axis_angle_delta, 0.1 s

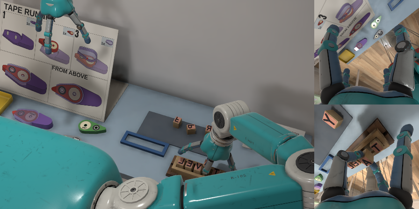R 371 -341 870, -1 17 -98, -100 3 1, 22, tips 0 -18 123, 83 0 119, 0 17 123, -81 0 119. L 451 105 1140, 0 0 -100, 0 -100 0, 126, tips 0 73 123, 73 0 123, 0 -73 123, -73 0 123. Camera -290 -435 1809, 64 24 -73, 35 -94 0

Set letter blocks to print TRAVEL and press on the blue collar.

right position: 0.0 0.0 -0.9; gripper: 0.7; thumb: 0.0 0.4 -0.2; index: 0.4 0.0 -0.3; middle: 0.0 -0.6 -0.2; ring: 0.0 0.0 0.0
left position: 0.0 0.0 0.0
